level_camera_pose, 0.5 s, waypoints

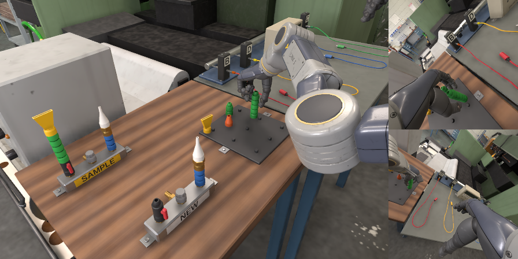R 469 209 690, 0 100 0, -56 0 83, 96, tips 15 -12 123, 21 106 124, 4 106 125, -13 107 122, -28 104 102. L 159 420 702, 0 100 0, 55 0 -83, 34, tips 15 -22 124, 23 -71 125, 6 -71 125, -10 -40 66, -22 -39 60. Base. Camera 1369, -3 60 80, 100 5 0
R617552422500600500444500583096t500500500i500500500m500500500r500500500l500500500 L540605425500600500555500417034t500500500i500500500m500500500r500500500l500500500 B500500500

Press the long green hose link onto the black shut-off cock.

L540613425500600500556500417017t500492500i500510500m500510500l501500499
